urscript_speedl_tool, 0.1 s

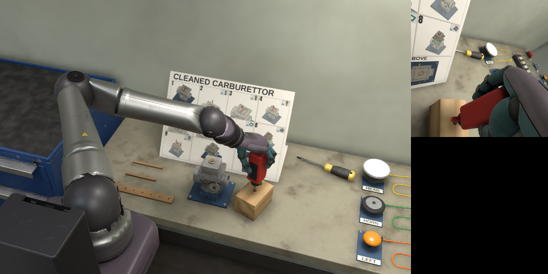R 138 926 960, 13 99 -4, 92 -11 39, 32, tips -6 21 121, 22 64 124, 7 73 125, -12 80 122, -28 68 109. Base. Camera 1097, 0 65 76, 100 0 0

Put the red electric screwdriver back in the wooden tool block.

speedl(in_tool([0.000, 0.000, 0.000, 0.00, 0.00, 0.00]), a=5)
rq_move(210)
set_thumb([0.000, 0.000, 0.000])
set_index([0.000, 0.000, 0.000])
set_middle([0.000, 0.000, 0.000])
set_ring([0.000, 0.000, 0.000])
set_little([0.000, 0.000, 0.000])
set_base([0.000, 0.000, 0.00])
